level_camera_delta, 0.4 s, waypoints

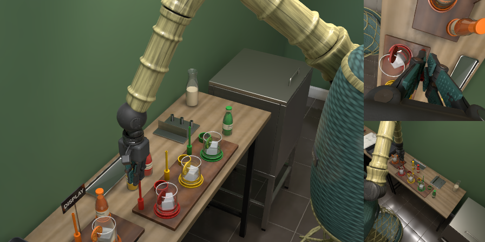R -145 934 1040, -1 100 0, -87 -1 50, 6. Base. Camera 1946, 0 57 82, 100 0 0

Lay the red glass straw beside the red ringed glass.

R501505500500500500494 B500500500
